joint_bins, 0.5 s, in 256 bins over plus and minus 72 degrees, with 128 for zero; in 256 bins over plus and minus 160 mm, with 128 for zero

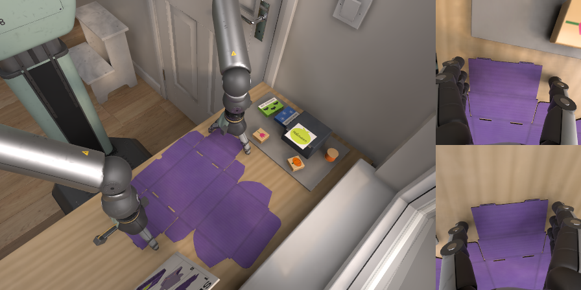R joints 89 5 -126 63 -58 19 -34, 585 -73 802, -9 1 -100, -99 -11 9, 126, tips 0 -76 145, 23 74 147, 0 74 147, -23 74 147. L joints 90 38 -125 79 -64 5 -42, 542 349 801, -9 12 -99, 99 11 -8, 126, tips 0 76 145, 23 -74 147, 0 -74 147, -23 -74 147. Torso joints 764. Base. Camera 904 -109 1608, -38 41 -83, 69 72 5

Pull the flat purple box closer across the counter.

129 134 131 142 128 120 135 255 128 128 128 128 128 128 128 128 128 128 128 128 129 133 128 138 128 123 131 255 128 128 128 128 128 128 128 128 128 128 128 128 128 128 128 128
